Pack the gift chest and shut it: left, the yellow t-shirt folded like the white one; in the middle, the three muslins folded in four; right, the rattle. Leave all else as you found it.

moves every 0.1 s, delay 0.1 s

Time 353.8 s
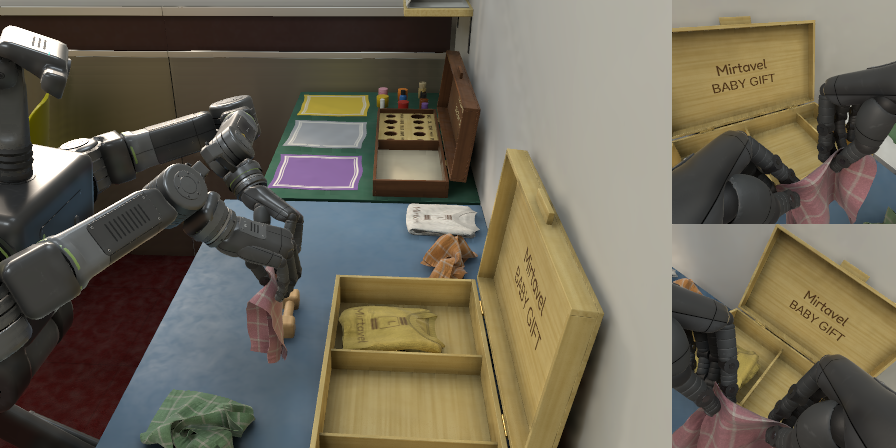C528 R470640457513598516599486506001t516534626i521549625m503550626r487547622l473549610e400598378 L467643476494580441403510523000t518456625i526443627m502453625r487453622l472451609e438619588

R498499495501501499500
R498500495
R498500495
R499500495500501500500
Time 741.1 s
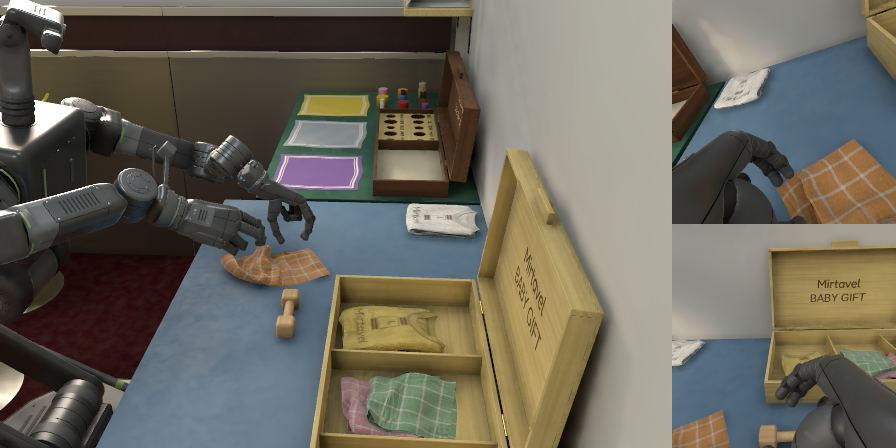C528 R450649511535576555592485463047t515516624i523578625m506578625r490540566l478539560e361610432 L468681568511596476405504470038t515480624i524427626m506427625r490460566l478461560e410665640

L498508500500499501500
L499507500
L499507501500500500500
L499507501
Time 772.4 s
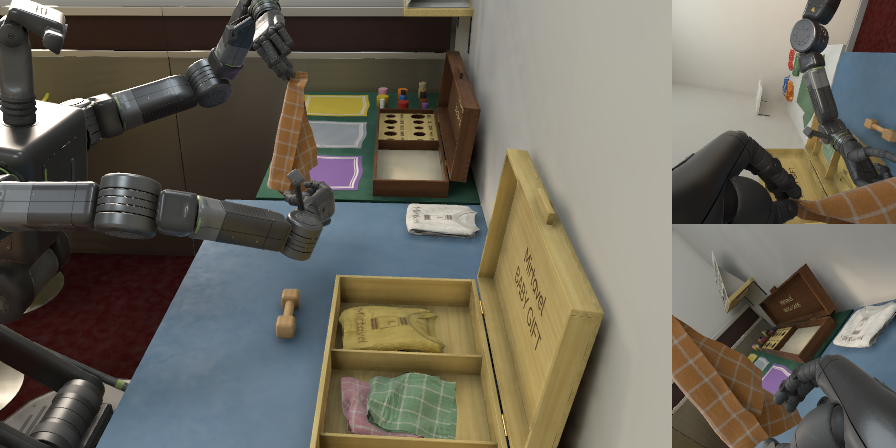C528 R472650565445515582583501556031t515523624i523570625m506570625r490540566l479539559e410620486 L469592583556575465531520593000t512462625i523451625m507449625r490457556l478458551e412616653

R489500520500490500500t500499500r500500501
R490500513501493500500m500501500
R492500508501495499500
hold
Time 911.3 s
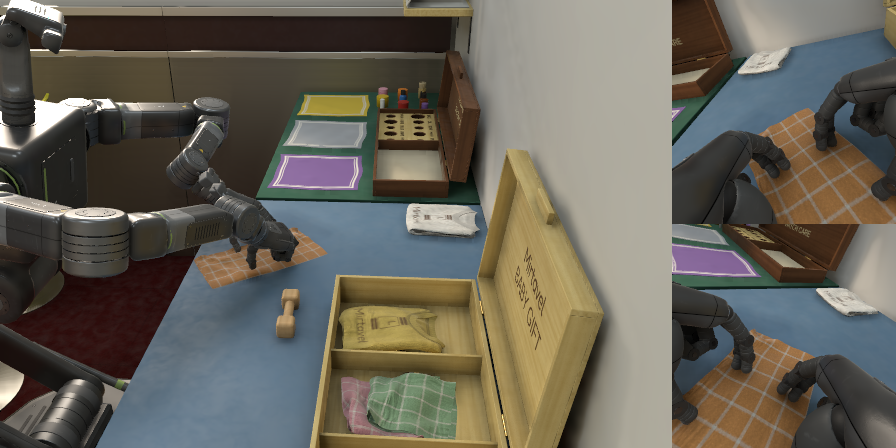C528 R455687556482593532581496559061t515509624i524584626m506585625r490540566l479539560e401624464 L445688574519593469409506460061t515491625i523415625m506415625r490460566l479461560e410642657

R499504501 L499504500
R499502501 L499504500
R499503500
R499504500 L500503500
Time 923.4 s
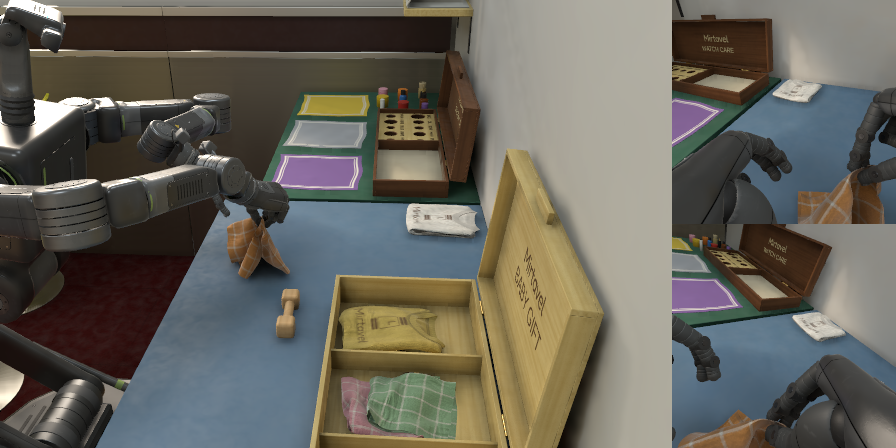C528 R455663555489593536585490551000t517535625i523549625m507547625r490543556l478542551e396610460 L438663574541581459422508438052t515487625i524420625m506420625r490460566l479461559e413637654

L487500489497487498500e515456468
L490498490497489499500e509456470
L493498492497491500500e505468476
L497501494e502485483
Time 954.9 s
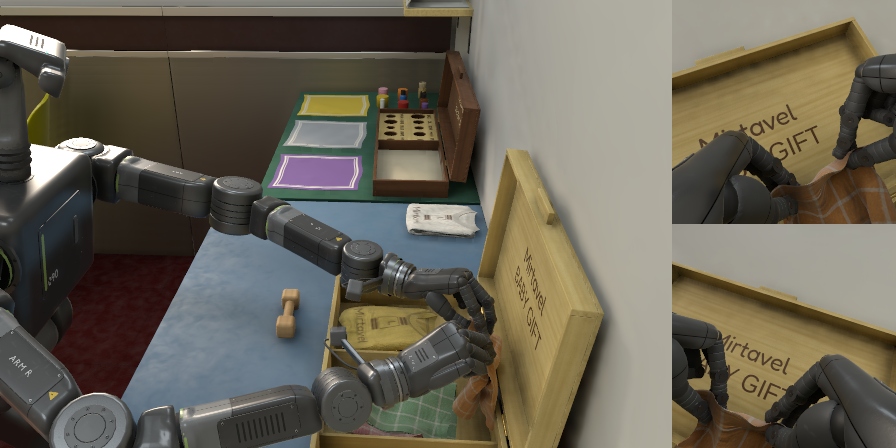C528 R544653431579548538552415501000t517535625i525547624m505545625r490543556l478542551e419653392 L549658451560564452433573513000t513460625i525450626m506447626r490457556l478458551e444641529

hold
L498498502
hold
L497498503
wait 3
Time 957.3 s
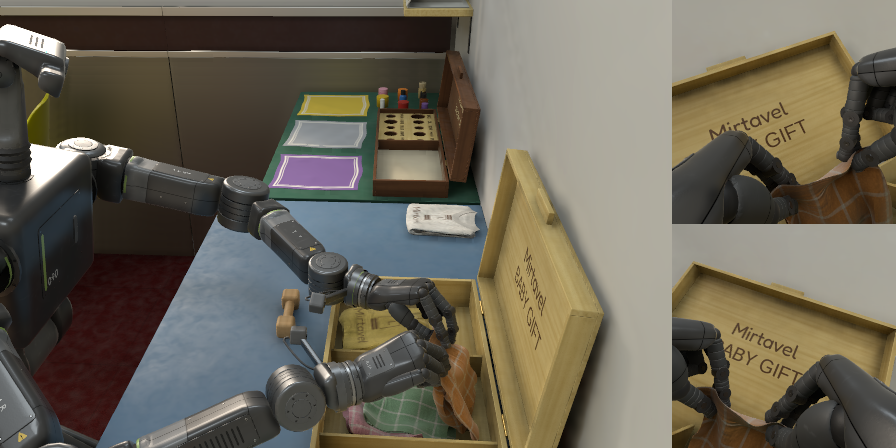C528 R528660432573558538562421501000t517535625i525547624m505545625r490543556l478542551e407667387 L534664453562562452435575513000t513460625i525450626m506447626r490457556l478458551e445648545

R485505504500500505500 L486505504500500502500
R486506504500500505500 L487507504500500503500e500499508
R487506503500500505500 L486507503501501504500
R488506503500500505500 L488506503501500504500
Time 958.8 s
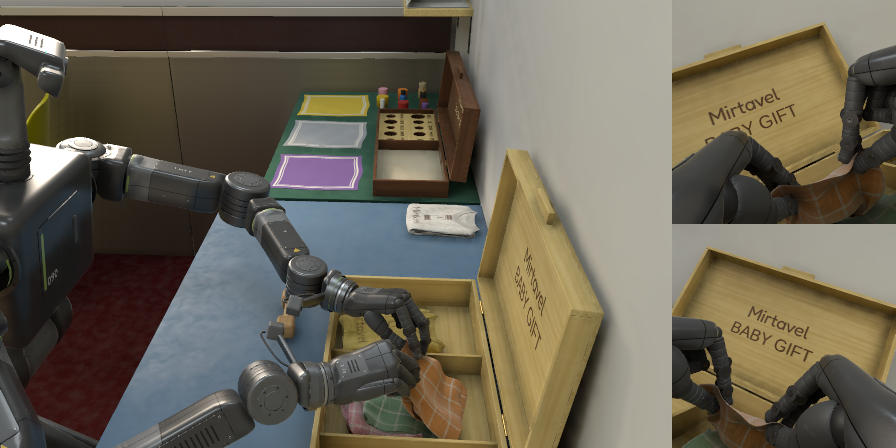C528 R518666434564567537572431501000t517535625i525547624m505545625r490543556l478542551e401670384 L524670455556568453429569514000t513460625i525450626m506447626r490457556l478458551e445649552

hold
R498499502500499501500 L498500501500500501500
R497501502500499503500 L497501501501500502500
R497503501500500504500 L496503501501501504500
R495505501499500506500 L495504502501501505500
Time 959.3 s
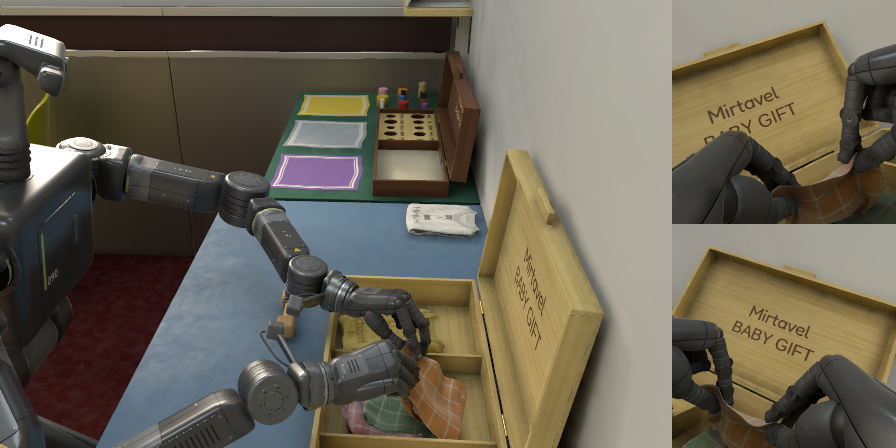C528 R518667434562569538574433502000t517535625i525547624m505545625r490543556l478542551e401669383 L524671455555569453427567515000t513460625i525450626m506447626r490457556l478458551e445648552

R495506502499500508500 L494506502501500507500
R494507502500499509500 L494508502502500508500
R494509501500499509500 L494509501502500509500
R494509501500500508500 L494509501502500508500
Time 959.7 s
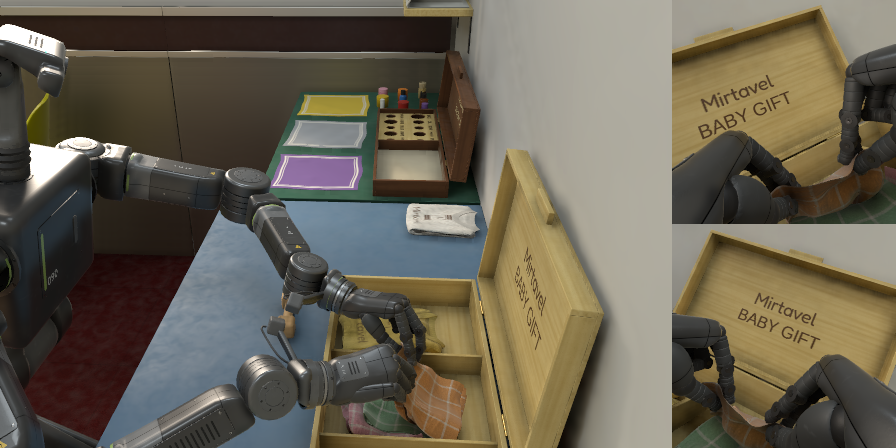C528 R516670435555575538580440502000t517535625i525547624m505545625r490543556l478542551e401667382 L522674455548575454422560516000t513460625i525450626m506447626r490457556l478458551e445647552

R495508502499500508500 L494507501502500507500
R495506502499500507500 L495506502501500507500
R497503501500500505500 L497504501501500505500
R497503501500500503500 L498503501501500503500e501495498
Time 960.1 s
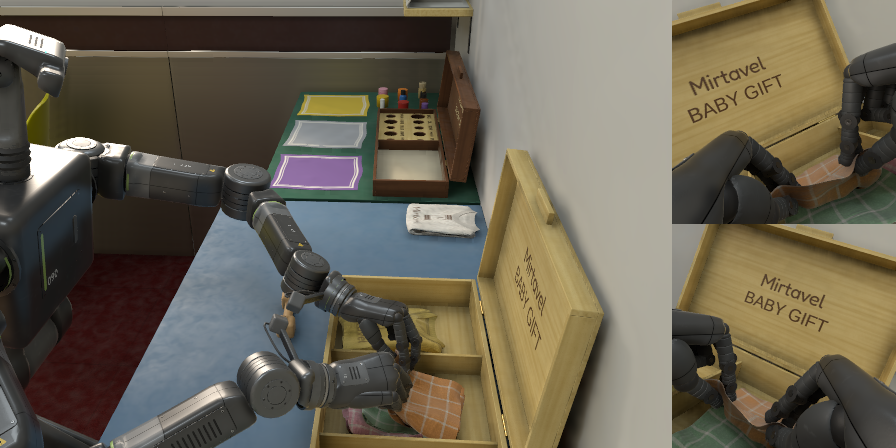C528 R514674435546581537586450503000t517535625i525547624m505545625r490543556l478542551e402665381 L519678455540581456416551517000t513460625i525450626m506447626r490457556l478458551e446645552

Le501495499
hold
hold
hold
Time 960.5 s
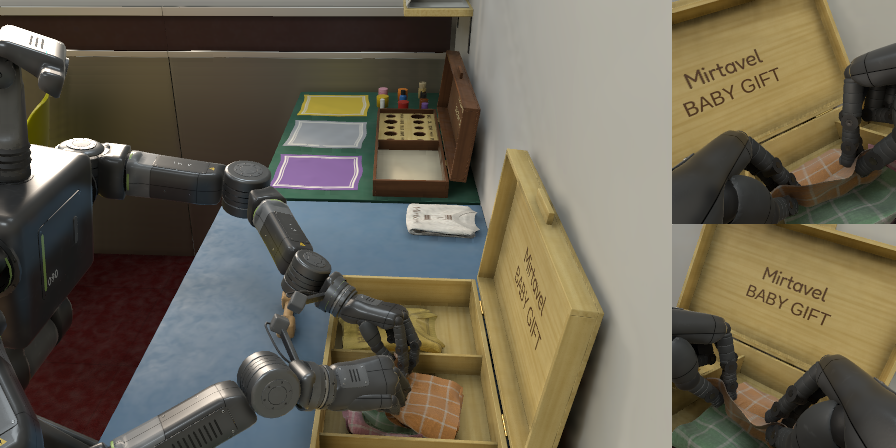C528 R513675435544582537588452503000t517535625i525547624m505545625r490543556l478542551e402664381 L519680455537582457414548518000t513460625i525450626m506447626r490457556l478458551e446643552

hold
R499499501500500501500t500516494i497496498m500497497r500500501l500500501 L499499501500500501500t505468485i495513494m499515491r500500501
R499499501500500502500t499505498i499506501m501508500r500499502l501499503 L499499501500500502500t503487494i499497500m500501496r500501502l501502502
R499498501500500503500t499492499i500519501m501521501r500498505l501498507 L498498501500500503500t502511499i501483501m501485499r500502505l500501504
R498498501500500504500t499488500i502522502m501524502r500498508l500498504 L498498502501500504500t502519499i500485499m501484499r500502508l500502505
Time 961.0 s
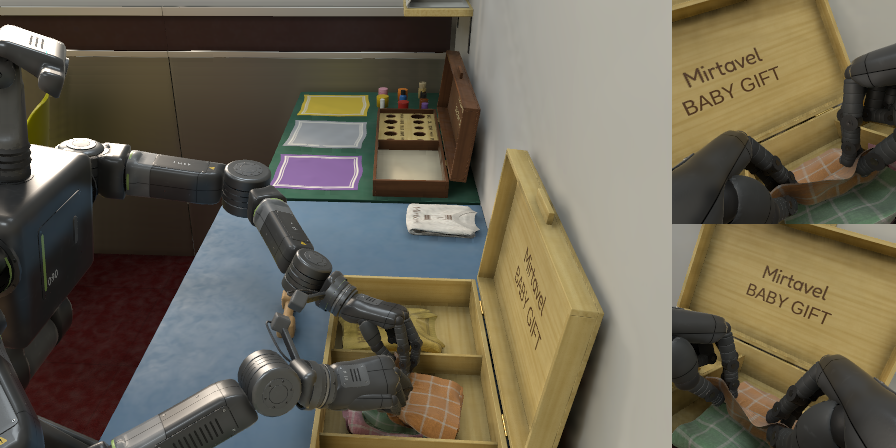C528 R513675435542583538589454502000t516536624i524549625m506551624r490542558l478541553e402664381 L519680455536583457413546518000t514459624i524446626m506444625r490458557l479460552e446643551

R498498502500500505500t499487500i500519499m500517500 L498498501501500505500t501523500i499483499m500483500
R498498502499500506500m500507500r500499505l500500502 L498498501501500506500t500512500i499490499m500492500r500501505l500500502
R498497501499500506500i499503499r500500502 L497498501501500506500i500495500r500500502l501500502
R498498501500500506500r500500501 L497499501501500506500i500499500
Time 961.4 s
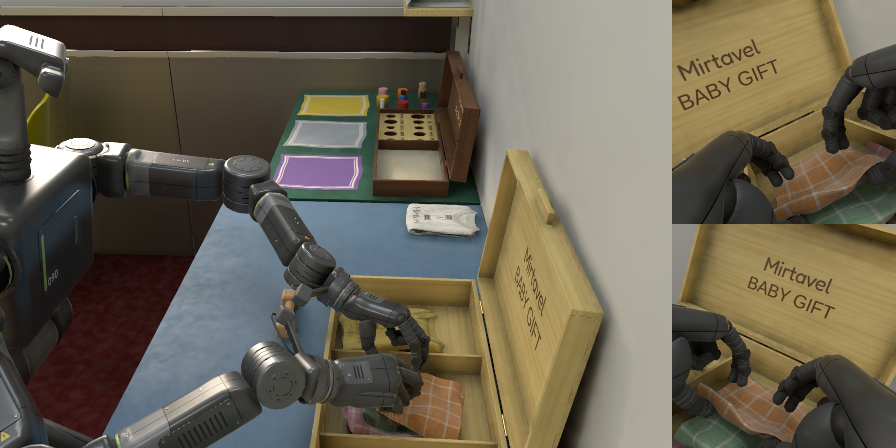C528 R513675435536586537592461503033t515523624i524571625m506571625r490540566l478539557e404662381 L518679455529586458410539518037t515480624i524428625m506427625r490460565l478461557e447640551

R498498501500500506500l501500502 L498499501501500506500t500499500l500500502
R498498501500500506500 L498498501502500506500l500500502
R498498501500500507500 L498498501502500506500
R498498501499500507500 L497498501501500506500
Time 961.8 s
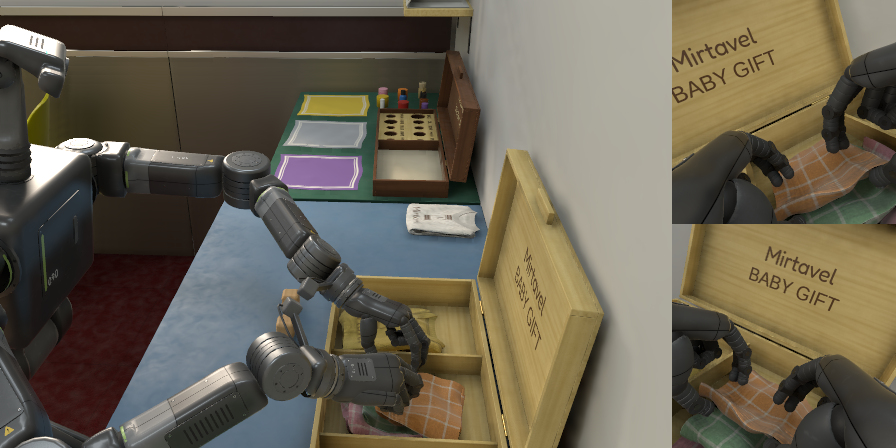C528 R512675435528589537595469503034t515522624i524571625m507571626r490540566l479539559e406660382 L517680455521589460407531519037t515479624i524427625m506427625r490459566l479461559e447637550

R498498501499500506500 L498498501501500506500
R498498501500500504500 L498498501501500505500
R499498501500500503500 L498498500500500504500
R499499501500501502500 Le500496497
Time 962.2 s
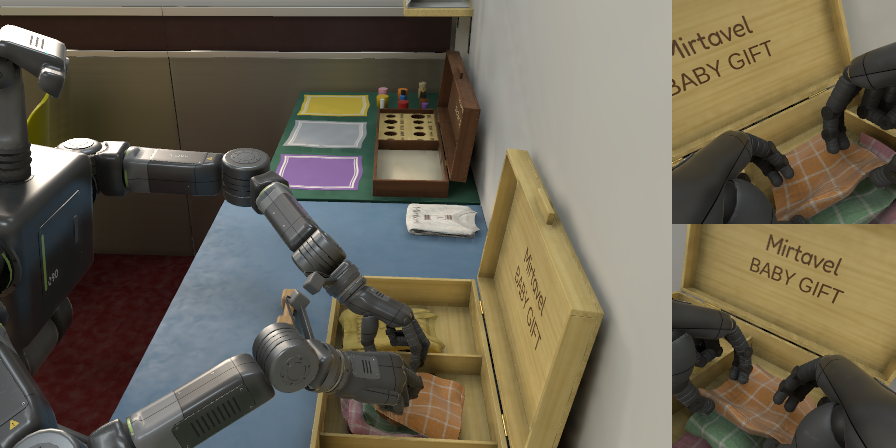C528 R511675435521591537597477503034t515522624i524571625m507571626r490540566l479539560e409657382 L516680455514591461405523519037t515479624i524427625m506427625r490459566l479461560e447635548

L499499501500500501500
hold
hold
hold
R496497501500499502500 L497497502501500501500
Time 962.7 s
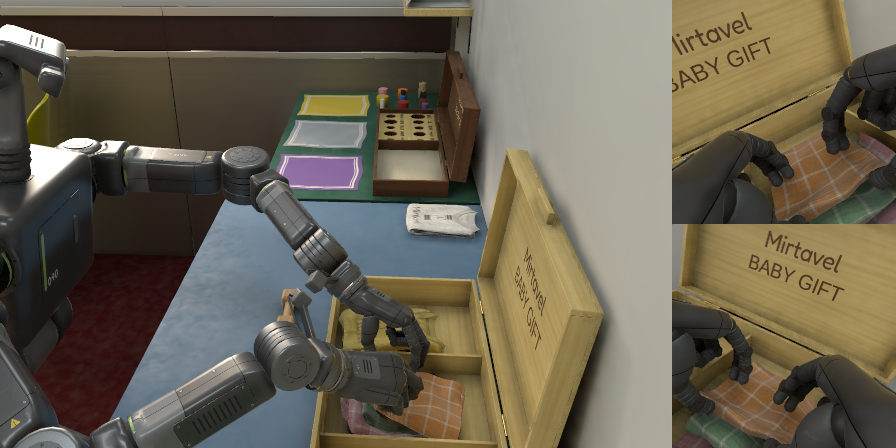C528 R511675435520591537598478502034t515522624i524571625m507571626r490540566l479539560e409657383 L516680455513591461404521519037t515479624i524427625m506427625r490459566l479461560e447634548

R494495502499499503500 L494495502501500502500
R490491502499500504500 L490492502501500503500
R487488502500500505500 L487490502501500504500
R485485501500500505500 L485486503501500505500
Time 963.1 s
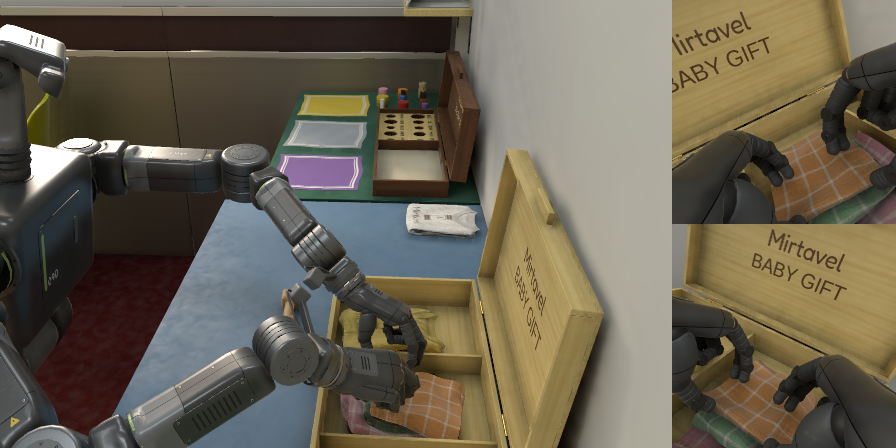C528 R508673435515592536598483502034t515522624i524571625m507571626r490540566l479539560e409655382 L514678455510592462404518519037t515479624i524427625m506427625r490459566l479461560e447631549

R484482500500500504500 L484483505501500504500
R485480499500500503500 L484481506501500503500
R486480499500500503500 L485480507
R487480499 L486479507500500502500
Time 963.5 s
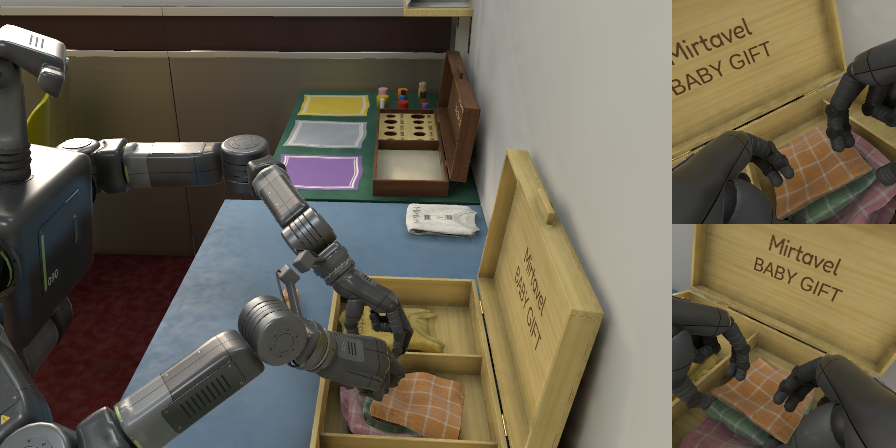C528 R503667435511592537599488502034t515522624i524571625m507571626r490540566l479539560e408652380 L508672457505593464403513520037t515479624i524427625m506427625r490459566l479461560e447628551

R488479498 L488479508e499486509
R488479497500499501500 L489479508500500501500
R489480496 L490479509
R491482497 L491480509500500501500
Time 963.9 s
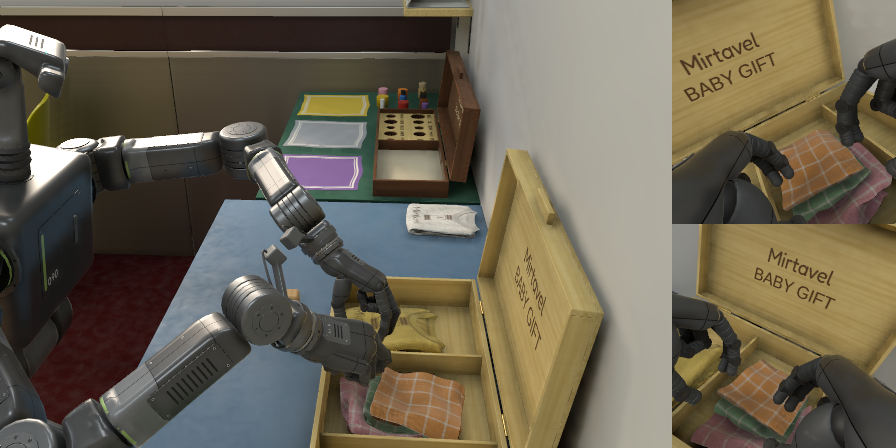C528 R498659433509593537599490503034t515522624i524571625m507571626r490540566l479539560e407649377 L503664460504593464403511519037t515479624i524427625m506427625r490459566l479461560e447623556

R494484498 L493483508
R496488498 L496486506
R497492498 L497490504
R498495499 L498495503
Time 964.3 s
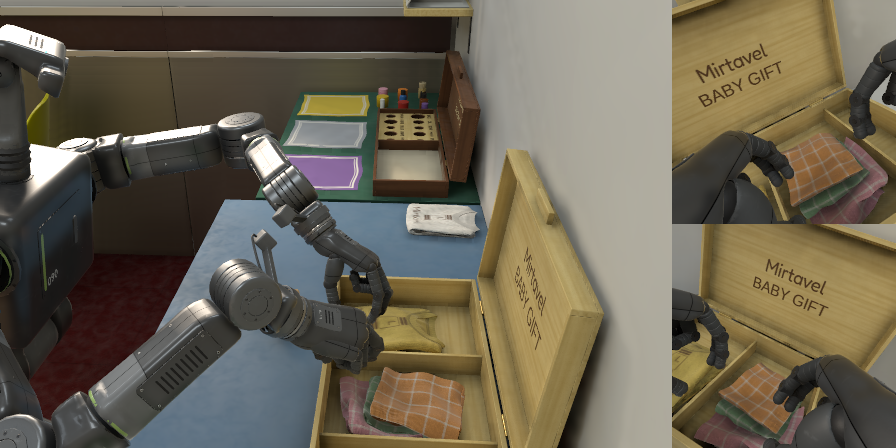C528 R495653432508593537599490503034t515522624i524571625m507571626r490540566l479539560e406646376 L500657463503593464402510519037t515479624i524427625m506427625r490459566l479461560e446619559

hold
hold
hold
R498499504499503500500t500494500i500507500m500506499 L500497507
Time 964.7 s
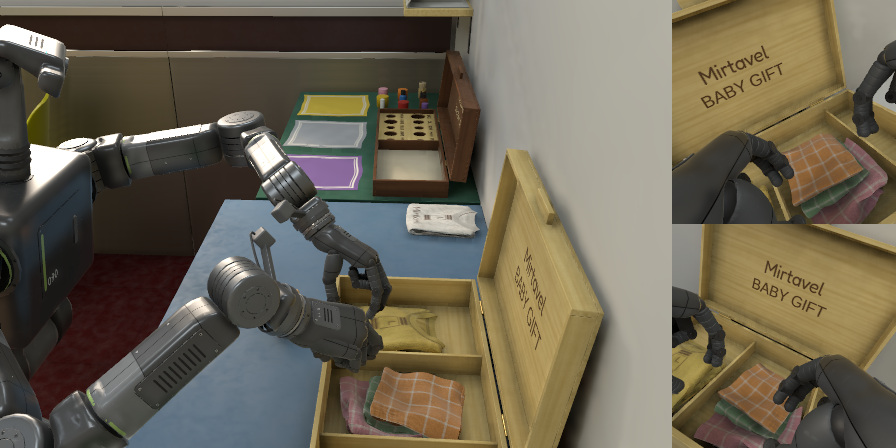C528 R495652431508593537599490503034t515522624i524571625m507571626r490540566l479539560e406645376 L500656463503593464402510519037t515479624i524427625m506427625r490459566l479461560e446619560

R496499507499505500500t500489500i500512500m500511499 L501495514498501499500
R494498513498508501500t500484500i500516500m500516500 L503493523497502497500
R492498517498511501500t500483500i500517500m500517500 L505491531496502497500e494501530
R491499522498514501500t500482500i500517500m500517500e511501510 L506489538495502497500e491501537
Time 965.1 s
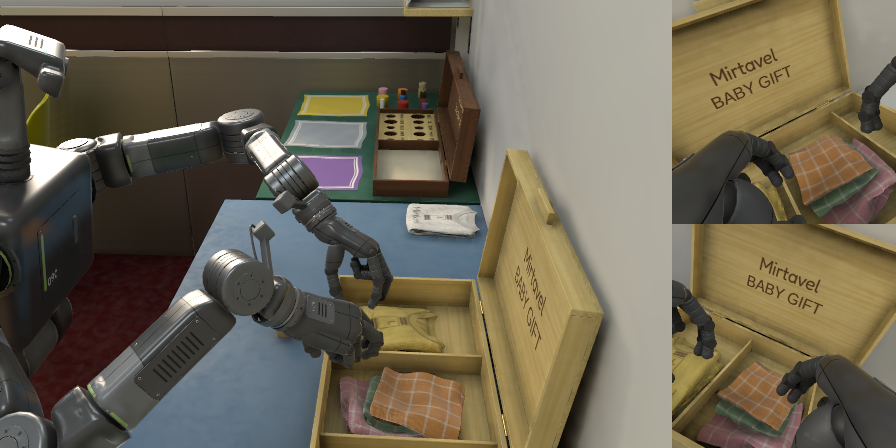C528 R493652434510593534599491494062t515509624i524586625m507586625r490540566l479539560e407645376 L501654469504592461403513521037t515479624i524427625m506427625r490459566l479461560e445619565

R489500524497516502500t501486500i500515500m500517500e515501514 L507488543494503496500e488504541
R489500525497517502500t501488499i500510499m500512500 L508488545494503496500
R490499526497517502500i500505499 L508487545494503496500
R489500526498517502500 L507489543495503495500
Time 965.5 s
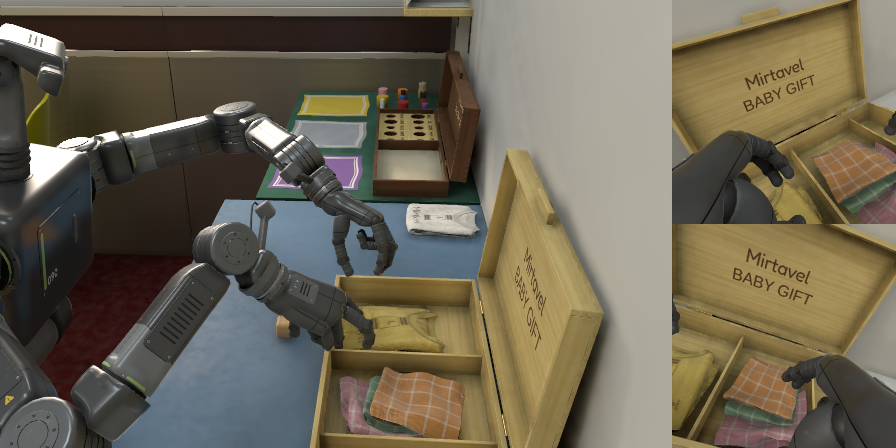C528 R489653445516595527595493469096t515489623i524604625m507605625r490540566l479539560e414644383 L505649489508588453405521523037t515479624i524427625m506427625r490459566l479461560e438621586

R489500526498518502500 L507489542495503495500
R489500526498518503500e524489527 L508490541495503496500
R490500527498517503500e524483528 L508489540494503496500e483505526
R490500527498517503500e522480529 L507491538495503496500e484505523
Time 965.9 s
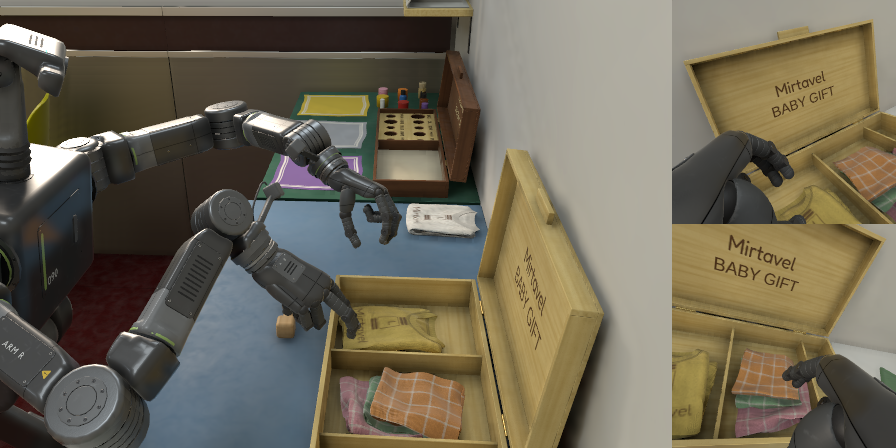C528 R485653455519596521585494448096t515488623i524605624m507606625r490540566l479539560e421642391 L508645504511584447408529525037t515479624i524427625m506427625r490459566l479461560e433624596

R490500527498517503500e521480532 L507491538495503496500e484507520
R489501527498517503500e519478533 L507492536495503496500
R489502528499517502500e515467531 L507493535495503496500
R490504527499517502500e512458532 L507493533496504496500
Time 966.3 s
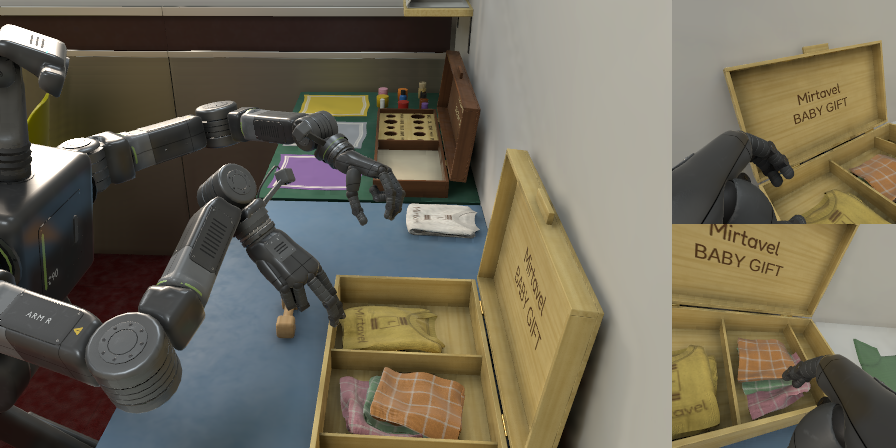C528 R481654467519597512568496427096t515488623i524605624m507606625r490540566l479539560e431630407 L512642522514578439411537527037t515479624i524427625m506427625r490459566l479461560e424628607

R490504527499518503500e509456534 L507492533496504496500
R490506527500518504500e508465539 L507494532496503496500
R490506528500518503500e506471542 L507493532496503496500
R490508528500517503500e504479543 L507494530496503496500
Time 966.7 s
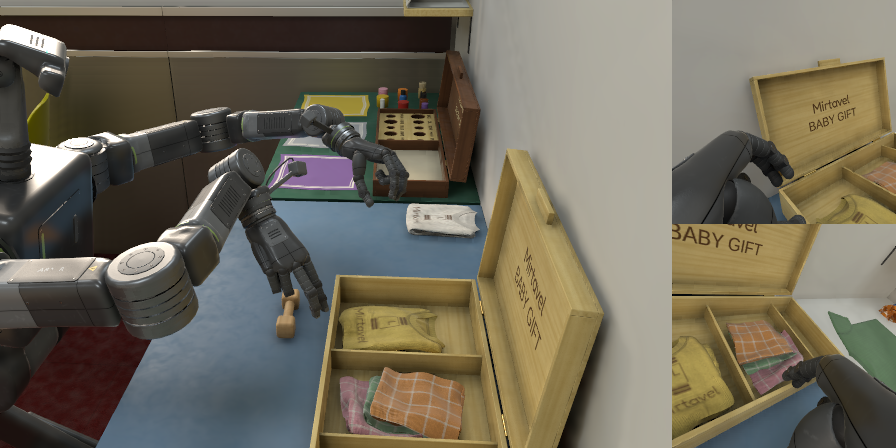C528 R477657479518598506547497412096t515488623i524605624m507606625r490540566l479539560e435614423 L515639536515574434415543529037t515479624i524427625m506427625r490459566l479461560e421633610

R490509529500517504500e502484545 L507493530496503496500
R490510529500517504500e500488545 L507494529496504496500
R490511529500517504500e499494546 L507495528496504496500
R490512530501517504500e497498544 L507496526496503496500
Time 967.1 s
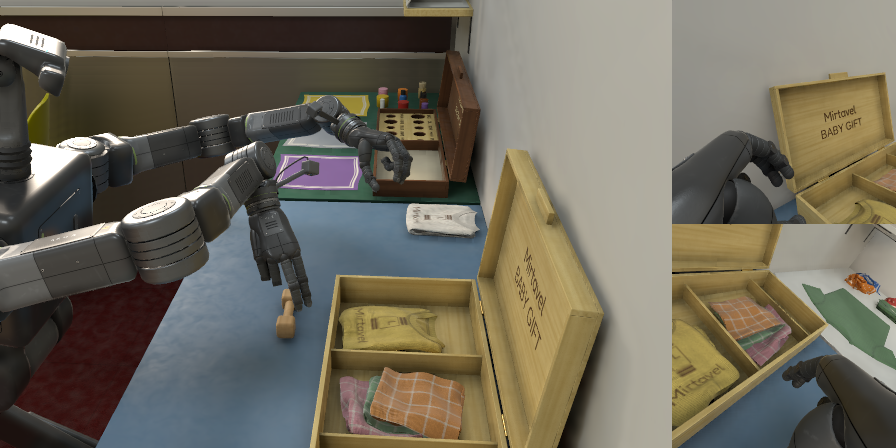C528 R473661490514599502526498404096t515488623i524605624m507606625r490540566l479539560e435609437 L518637547516569429418549530037t515479624i524427625m506427625r490459566l479461560e420636610

R491512530501517504500e495501545 L506495526496503496500
R491511527501515503500e494503540 L505496523497503497500
R492509522500512502500e494506534 L504497518498503498500
R494507515500509502500e495506527 L503497511499502498500
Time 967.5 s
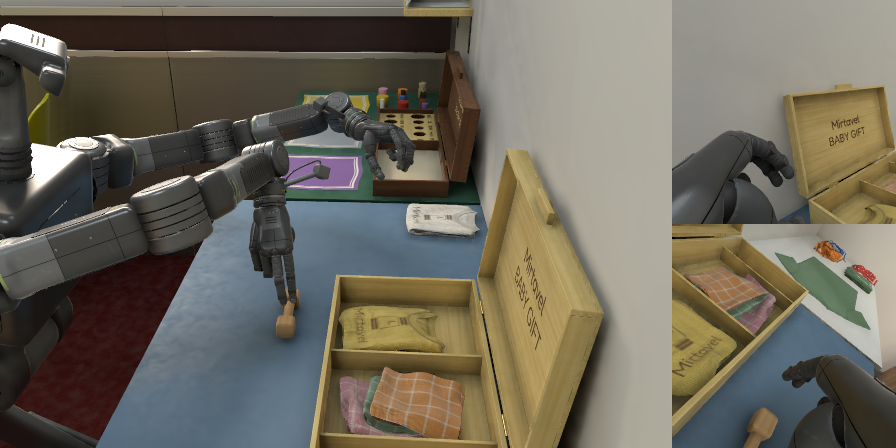C528 R470667502509600500503500400096t515488623i524605624m507606625r490540566l479539560e433609456 L521636558516565425422555531037t515479624i524427625m506427625r490459566l479461560e421639609

R496505510501506502500e496505518 L502497507499501498500
Re498502509 L500498503
R498499501 L499498500
hold
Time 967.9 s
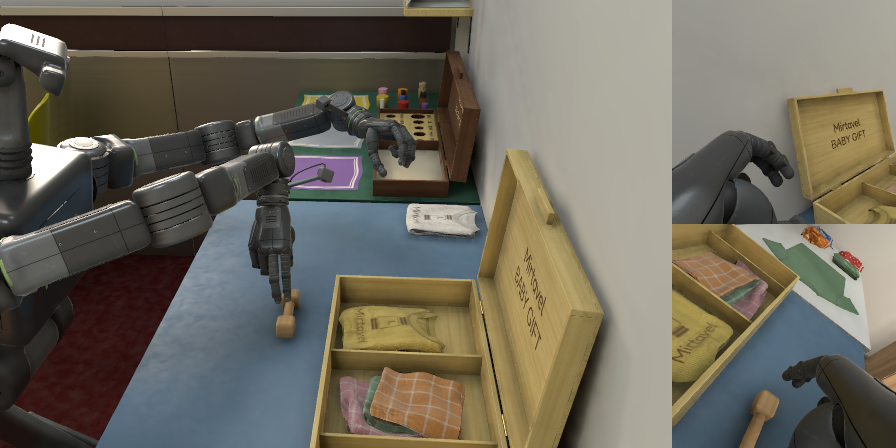C528 R469669506507600500496500400096t515488623i524605624m507606625r490540566l479539560e432610463 L522635561516563424424557531037t515479624i524427625m506427625r490459566l479461560e423639607

hold
R499499499
hold
R499500498 L498498498
R499500497 L498498497
hold
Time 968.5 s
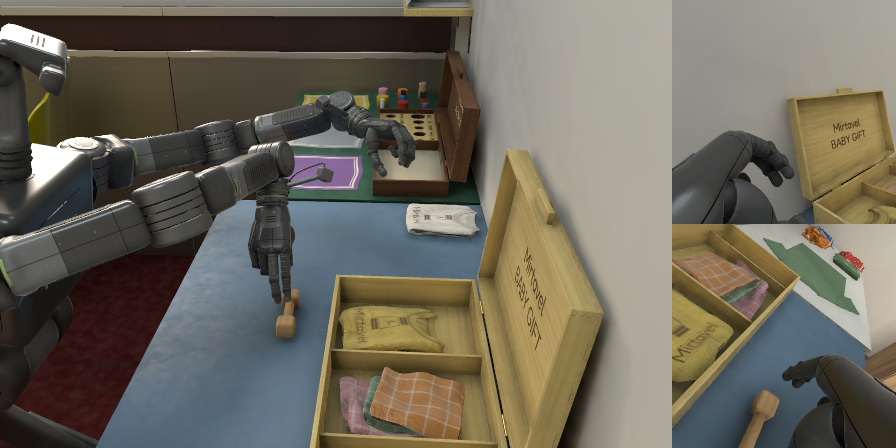C528 R469669506507600500496500400096t515488623i524605624m507606625r490540566l479539560e432610463 L522635560516563424424557531037t515479624i524427625m506427625r490459566l479461560e423639607

R499499498 L499499498
hold
hold
Rt499492497i498510495m497512497
Rt498485493i499508496m498514496
